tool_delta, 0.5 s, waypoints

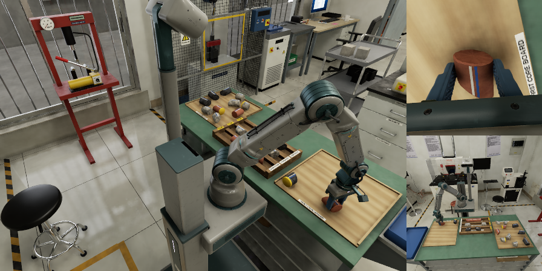R 543 842 621, 1 100 0, -95 1 -32, 49. Base. Camera 886, -1 60 80, 100 1 0

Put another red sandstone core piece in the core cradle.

R495502476500500499489
